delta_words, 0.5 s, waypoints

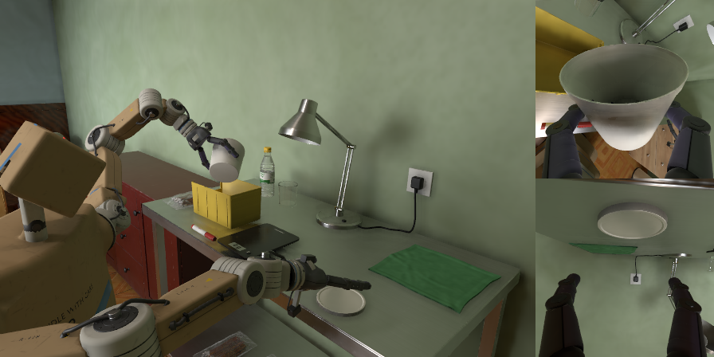R 160 437 761, 70 32 64, -67 0 74, 126, tips 0 -74 146, 0 74 147. L -137 296 1205, 72 69 -5, 60 -65 -46, 93, tips 0 57 146, 0 -53 147. Camera 535, 0 28 96, 100 -1 0

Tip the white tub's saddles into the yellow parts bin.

Ri500501500 L right 2 down 17 away 14 tipnear 21 tipleft 2 close 14t500481500i500529498
